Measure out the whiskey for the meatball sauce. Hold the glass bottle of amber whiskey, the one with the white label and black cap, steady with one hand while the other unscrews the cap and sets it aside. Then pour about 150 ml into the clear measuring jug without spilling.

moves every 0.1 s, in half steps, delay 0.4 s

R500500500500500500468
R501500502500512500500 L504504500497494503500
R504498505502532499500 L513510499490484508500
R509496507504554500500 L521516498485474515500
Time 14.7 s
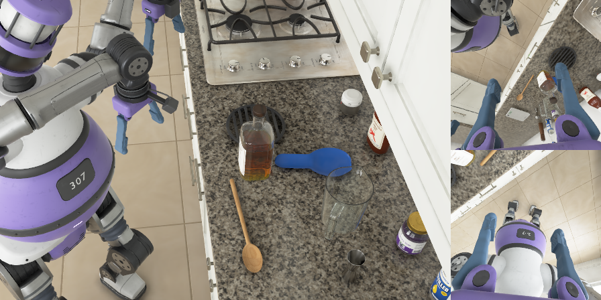C549 R459731457500600500440500420100e394691413 L467722527500600500560500580100e445692599

R511496511504574500500e492484523 L529522497481464521500
R512496513504584500500e488480529 L533526495479460522500
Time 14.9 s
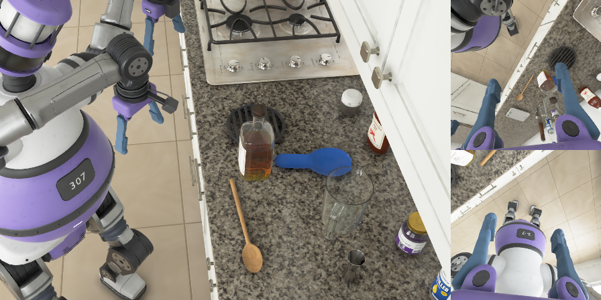C549 R459731457500600500439500421100e394691413 L467722527500600500560500580100e445692599

R512494513504586498500e489482526 L533526495477458522500
R511496511504586498500e489484526 L533526495477458522500
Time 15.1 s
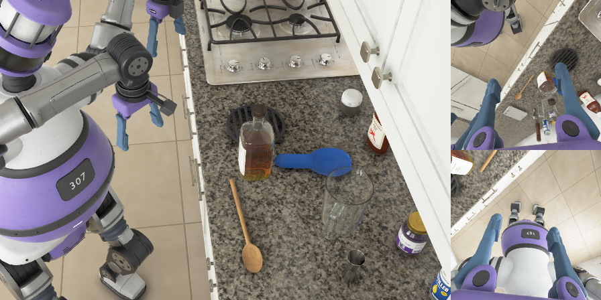C549 R460731458500600501423501437068e393690415 L470724526494600493551509586100e447695601

R513496510506586498500e488484529 L535526496479458524500
R513496510506586500500e489486531 L535526496479458524500
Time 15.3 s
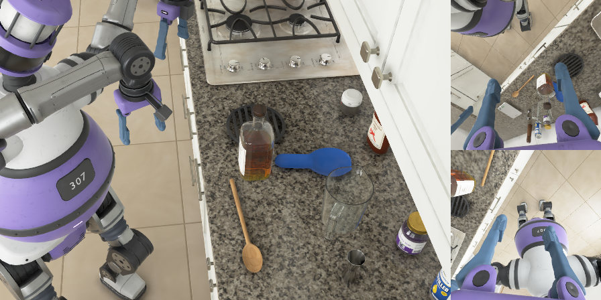C549 R461730459501600503407502464068e392688418 L473727526487598484536520591100e449698604

R511494511507586501500e491486532 L535528496480460525500e504538526
R512494513507586501500 L536530498483460527500
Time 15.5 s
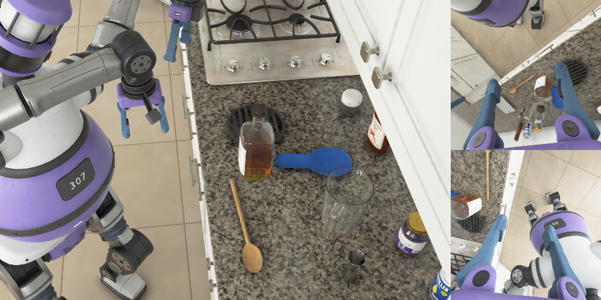C549 R462730460502600503401503488068e392687419 L476729525483595475523529593100e450701606

R511496511507586501500 L536530498483458527500
R513496510508586503500e499496518 L538530497483458527500
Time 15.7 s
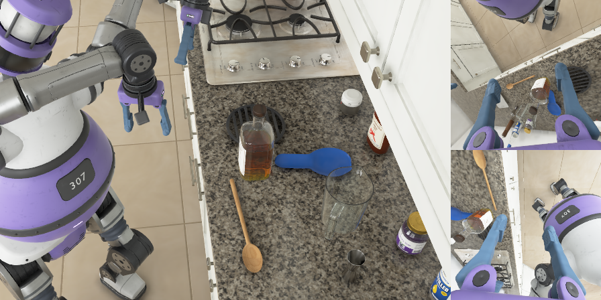C549 R464729462504600505404503529068e390684424 L481732525478590462500539592100e452708610

R512494513510586503500e505500511 L539530499483460527500
R511496511510586504500e506502504 L539532501482462529500
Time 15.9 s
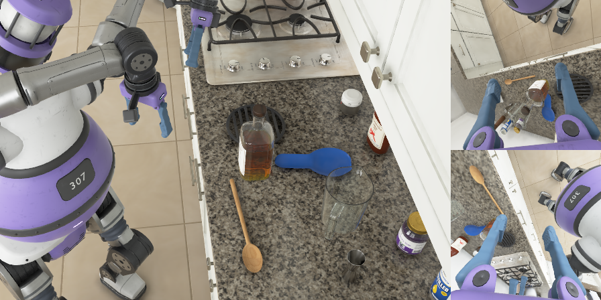C549 R465729463505600506414501552068e389684426 L484735525476586454486543589100e452710612

R511496511510586504500e505504502 L539534499481462532500
R513496510510586504500e505502507 L539534501482462531500
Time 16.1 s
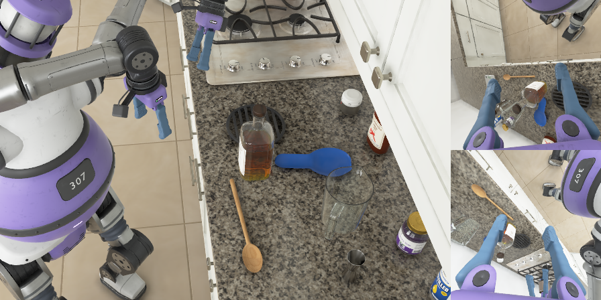C549 R466728464507600507442498582068e389682430 L489739524475578443463547580100e452716615

R513496510510586504500e503502507 L539536501481464532500
R511494511510586504500e504500509 L542536502478464531500
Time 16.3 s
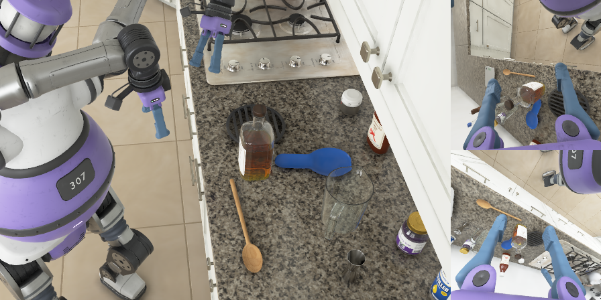C549 R468728465508599509472494596068e390683431 L493743525476571434446547570100e451719617

R512494513511586506500e506504504 L542538502478466531500
R512494513514586507500e510506503 L543540504476466531500
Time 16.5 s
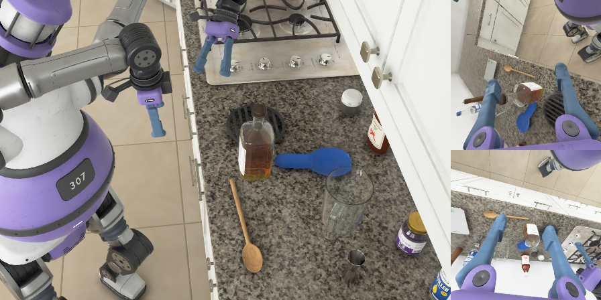C549 R469727466509599510504490599068e390683431 L498747525478563426431544558100e450720618

R513496510514586507500e508504503 L543542504474468532500
R513496510514586507500e505502507 L544546506472470531500
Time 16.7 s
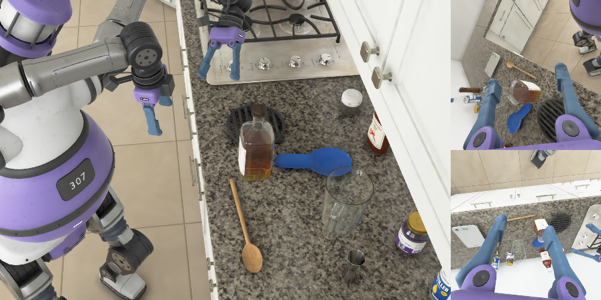C549 R470727468511599511536486592068e391683432 L502751525481554418419539544100e449722619

R511496511515584509500e505502507 L544548508471470529500
R511496511515584509500e508504503 L546550511468470528500
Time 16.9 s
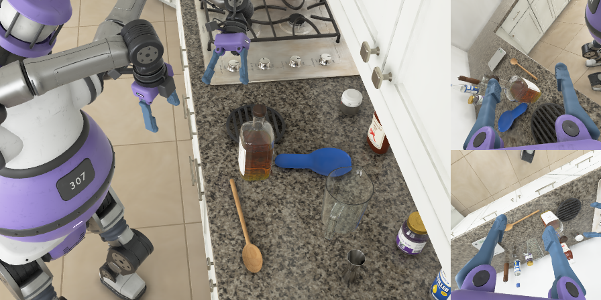C549 R472726469512599512564483575068e392684433 L507755525486544411410532530100e449725620

R513496510514586507500e506504504 L548552511463472526500
R511496511513576505500e505504502 L543550510467476520500
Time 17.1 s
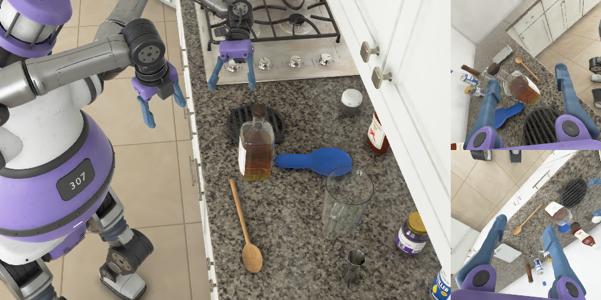C549 R473726470513598513581482556068e392684433 L511758526490535407405525519100e450726621

R508496510511558506500e503502503 L534542510474480515500
R505498502506536504500 L522526506484486509500
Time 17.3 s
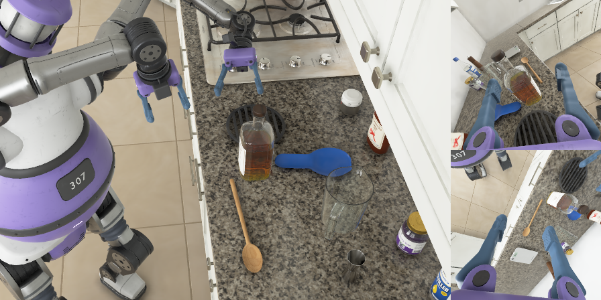C549 R474725471514598514597483519068e393684434 L517765527500520402401513503100e452732622

R502500499503516501500
L500502500
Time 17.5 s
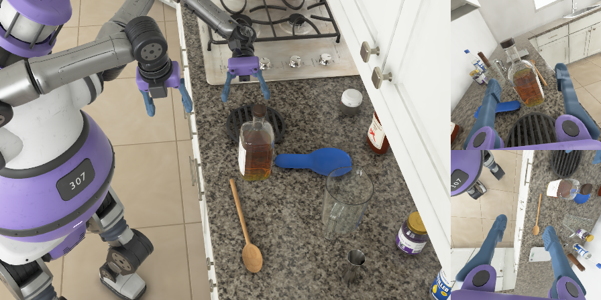C549 R476725473516598515598486488068e394685434 L522771528508507401400505492100e454737622

L498500501500500500500
hold
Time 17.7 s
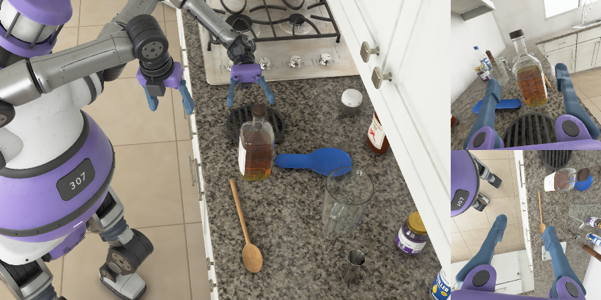C549 R476724473516597515596488475068e394685435 L524774529513501401401501487100e455739622

L500500500
L501510491
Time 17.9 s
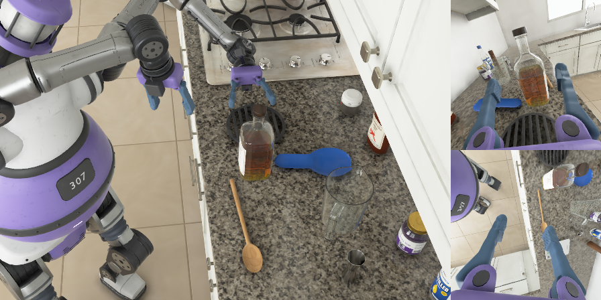C549 R476724473517597515595488471068e394685435 L525775529514500401401500486100e456740622

L501528480
L502544469
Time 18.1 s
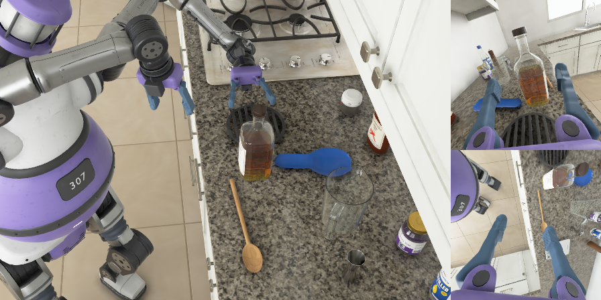C549 R476724473517597515595488472068e394685435 L525775529514500401401500486100e456740622

L504554457
L505550450
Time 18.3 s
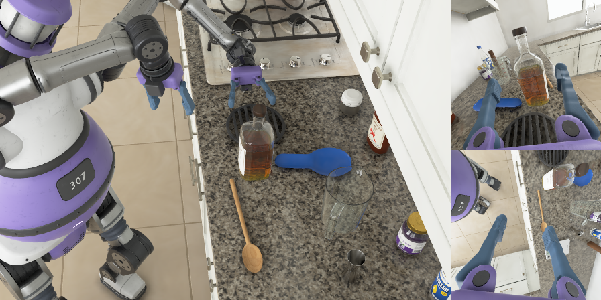C549 R476724473517597515595488472068e394685435 L525775528514500401401500486100e456740622

L505538450
L504524453
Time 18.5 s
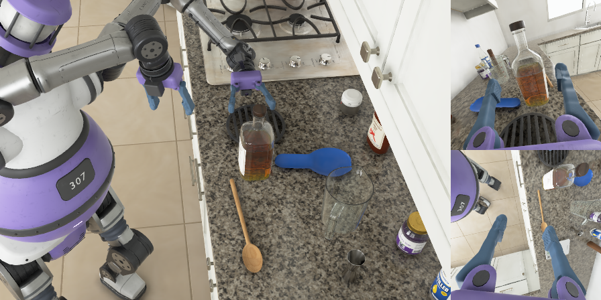C549 R476724473517597515595488472068e394685435 L525779526514500401401500486100e458741622

L504514457
L506506461
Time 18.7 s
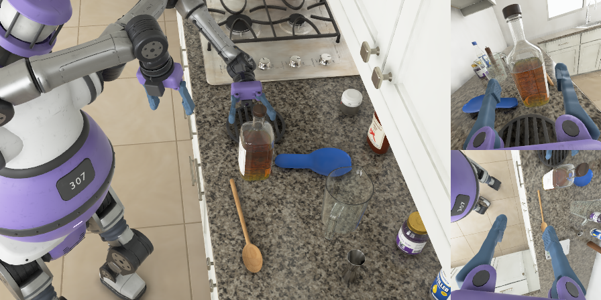C549 R476724473517597515595488472068e394685435 L525786520514500401401500486100e465746619

L504504464
L504504468
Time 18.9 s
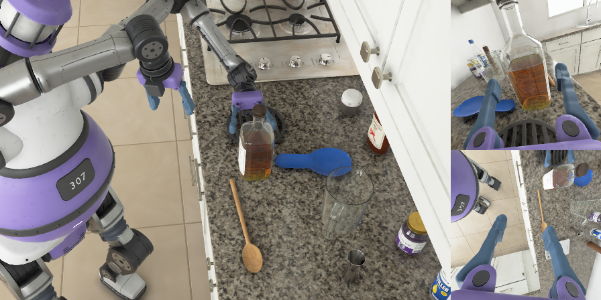C549 R476724473517597515595488472068e394685435 L526789514514500401401500486100e468748617

L505502470
L505500474
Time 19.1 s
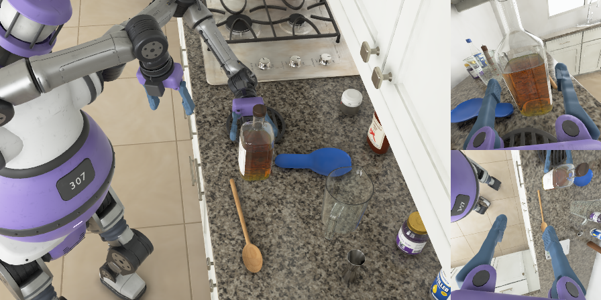C549 R476724473517597515595488472068e394685435 L527790510514500401401500486100e471750615

L502500480
L502500488
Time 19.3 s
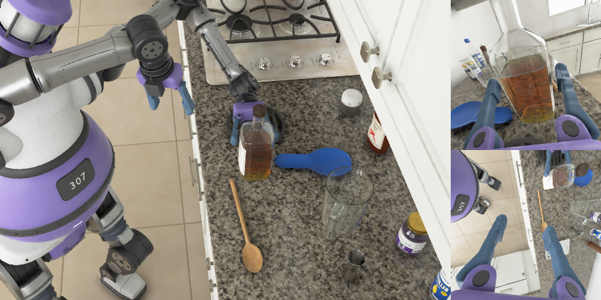C549 R476724473517597515595488472068e394685435 L527790507514500401401500486100e472751614

L500500496
hold
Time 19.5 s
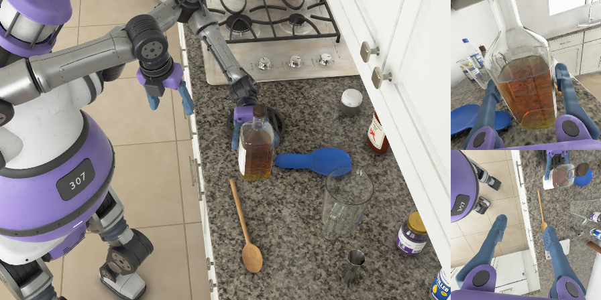C549 R476724473517597515595488472068e394685435 L528790504514500401401500486100e474752613

hold
L500500500500500500460
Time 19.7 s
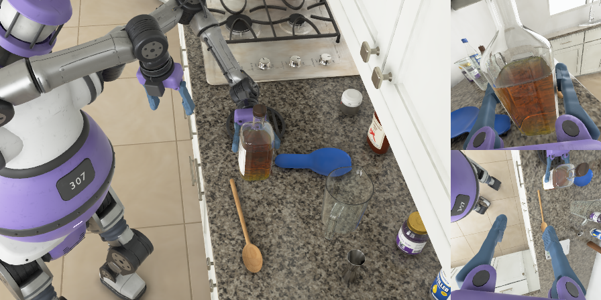C549 R476724473517597515595488472068e394685435 L528790502514500401401500486100e476753612

L500500500500500500460
L500500500500500500460
hold
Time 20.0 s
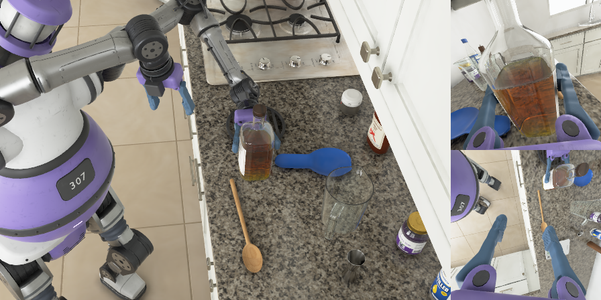C549 R476724473517597515595488472068e394685435 L528790502514500401401500486100e476753612

L500500500500500500490
L500500500500500500490
L500500500500500500490
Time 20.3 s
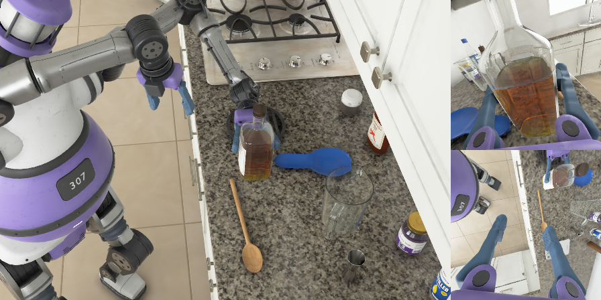C549 R476724473517597515595488472068e394685435 L528790502514500401401500486097e476753612

hold
hold
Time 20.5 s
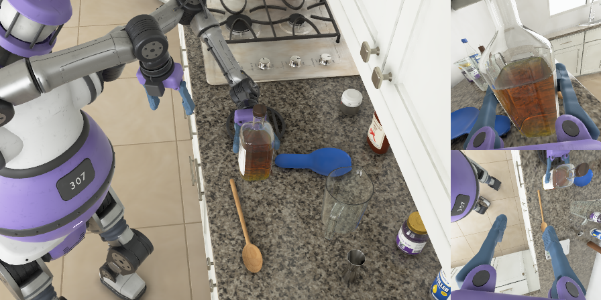C549 R476724473517597515595488472068e394685435 L528790502514500401401500486096e476753612

hold
hold
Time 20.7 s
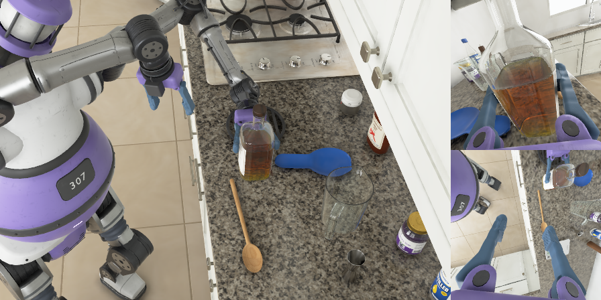C549 R476724473517597515595488472068e394685435 L528790502514500401401500486096e476753612

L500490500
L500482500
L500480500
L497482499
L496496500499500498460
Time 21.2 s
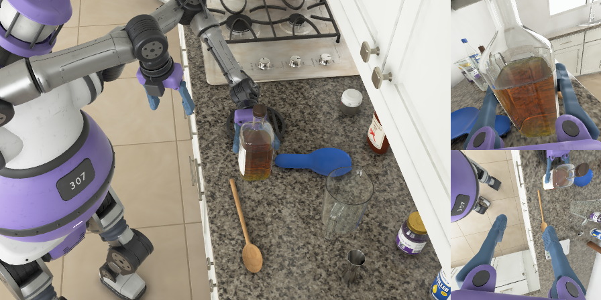C549 R476724473517597515595488472068e394685435 L528790502514500401401500486096e476753612

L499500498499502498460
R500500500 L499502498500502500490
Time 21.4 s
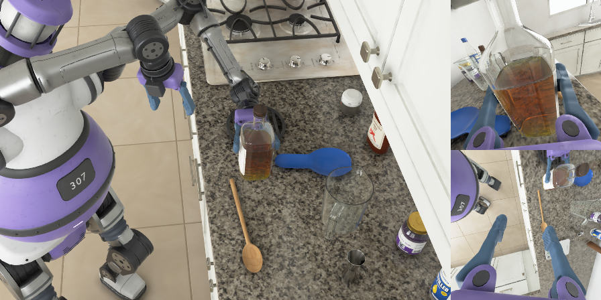C549 R477725473517597515595488472068e394685435 L528790502514501401401499486096e475753612

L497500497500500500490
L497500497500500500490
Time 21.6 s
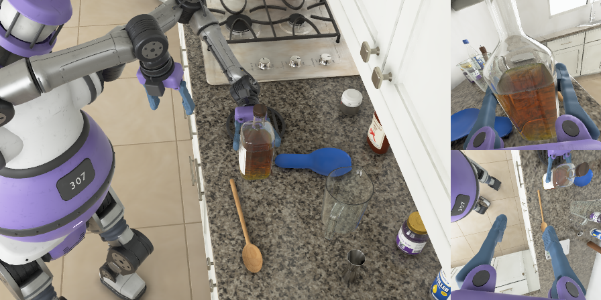C549 R476724473517597515595488472068e394685435 L528788502514501401401500486098e475752613

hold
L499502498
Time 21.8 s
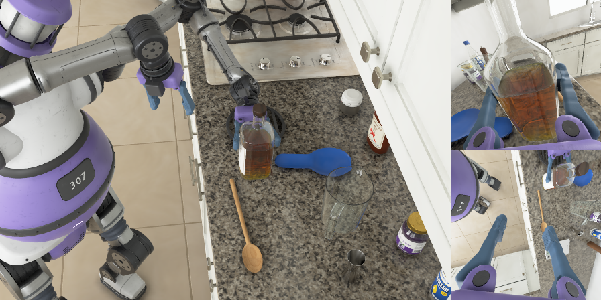C549 R476724473517597515595488472068e394685435 L528787502514500401401500486098e475752613

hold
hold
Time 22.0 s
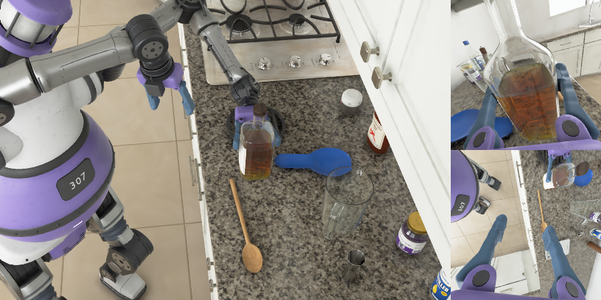C549 R476724473517597515595488472068e394685435 L528787502514500401401500486099e475752613

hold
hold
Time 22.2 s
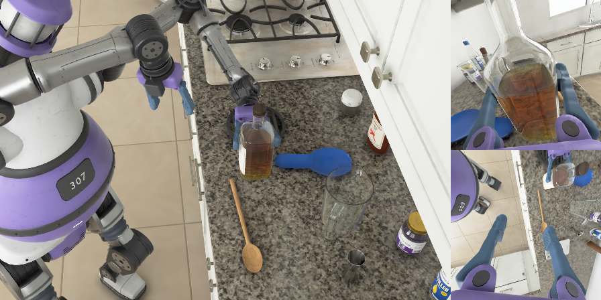C549 R476724473517597515595488472068e394685435 L528787502514500401401500486099e475752613

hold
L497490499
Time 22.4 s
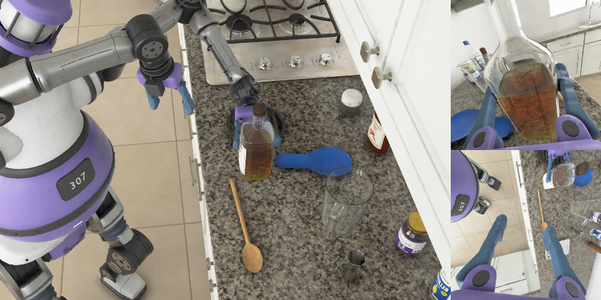C549 R476724473517597515595488472068e394685435 L528787502514500401401500486098e475752612

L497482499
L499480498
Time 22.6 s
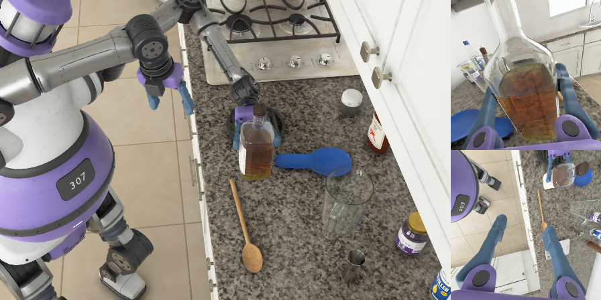C549 R476724473517597515595488472068e394685435 L528787502514500401401500486098e475752612

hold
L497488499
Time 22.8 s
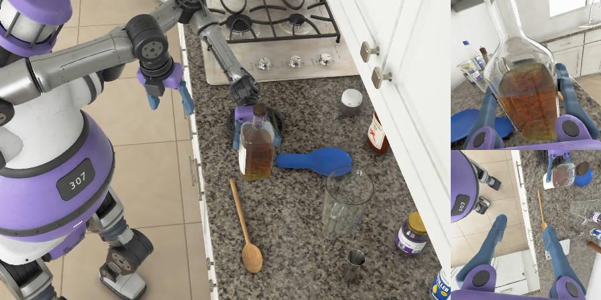C549 R476724473517597515595488472068e394685435 L528787502514500401401500486098e475752612

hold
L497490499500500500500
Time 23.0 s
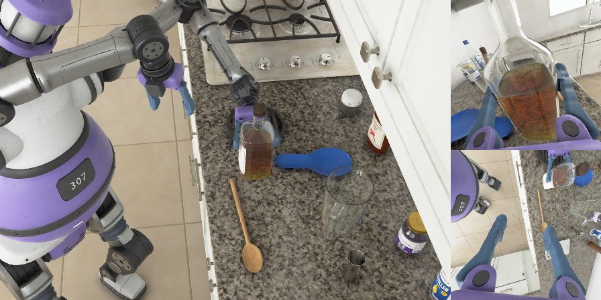C549 R477725473517597515595488472068e394685435 L528786502514501401401500486098e474752613

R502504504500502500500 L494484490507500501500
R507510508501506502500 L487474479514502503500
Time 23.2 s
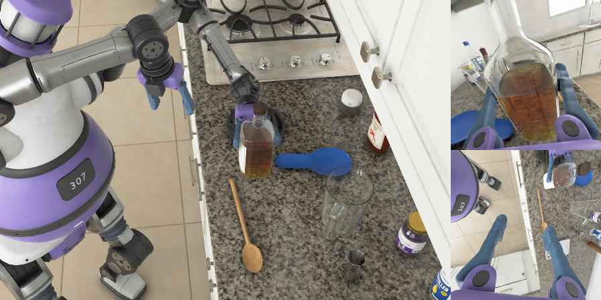C549 R476724473517597515595488472068e394685435 L528786502514500401401500486098e474752613

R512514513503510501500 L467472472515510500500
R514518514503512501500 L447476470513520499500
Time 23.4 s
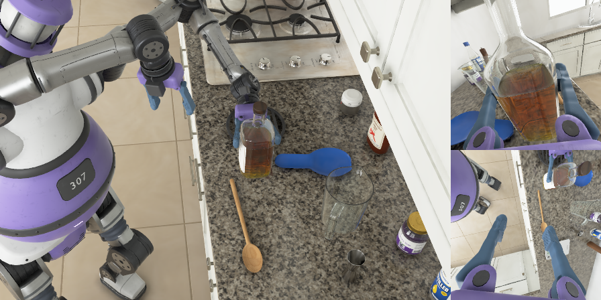C549 R476724473517597515595488472068e394685435 L528785502514500401401500486098e474751613

R515520515503512501500e519514509 L433484469506528500500
R516520517501512502500e523518504 L428490471501532497500
